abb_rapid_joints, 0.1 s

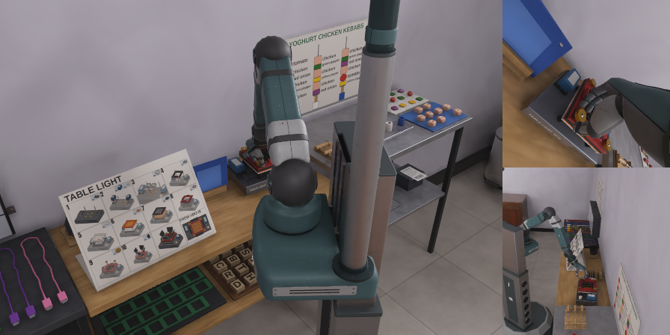R joints 82 45 112 -18 -24, 138 -564 122, -22 -15 -96, 45 -89 4, 31, tips 15 24 124, 24 70 125, 6 70 125. Torso joints 733. Base. Camera 134 894 1033, 2 -84 -54, -100 0 -3
MoveAbsJ [82.2,44.6,111.8,-18.1,-23.9], vmax, fine, tool0;
g_MoveTo 30.9;
Set_thumb [14.5,24.0,124.3];
Set_index [23.6,69.6,125.2];
Set_middle [6.2,70.1,125.4];
Set_torso [732.8];
Set_base [0.0,0.0,0.0];

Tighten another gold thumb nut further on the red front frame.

MoveAbsJ [82.1,44.8,111.8,-18.3,-23.8], vmax, fine, tool0;
g_MoveTo 31.3;
Set_thumb [14.7,24.1,124.3];
Set_index [23.5,69.7,125.1];
Set_middle [6.2,70.0,125.4];
